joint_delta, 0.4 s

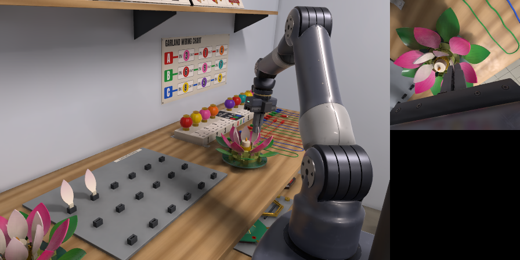R joints 52 47 65 4 70 -23, 406 -416 122, 3 6 -100, -50 -86 -7, 3. Torso joints 470. Base. Camera -26 664 525, 51 -79 -34, -83 -56 4

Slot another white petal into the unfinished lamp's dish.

R500508505500487499497 B500500500
